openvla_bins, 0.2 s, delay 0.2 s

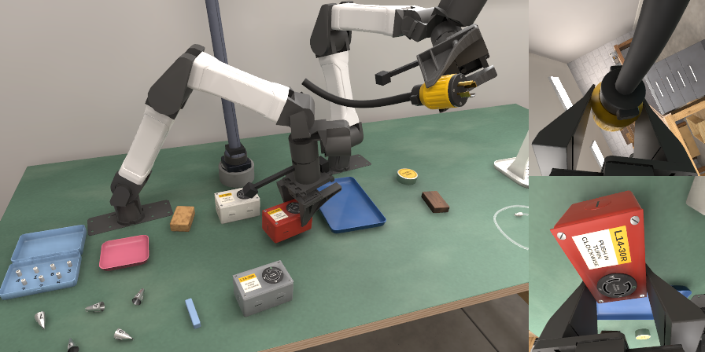R 71 88 851, 17 76 62, -50 -48 72, 60. L 296 -139 642, -19 69 -70, 61 65 46, 54. Camera 594, -1 -83 -55

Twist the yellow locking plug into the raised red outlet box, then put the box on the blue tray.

129 128 127 127 173 158 168 128 128 128 128 128 128 150
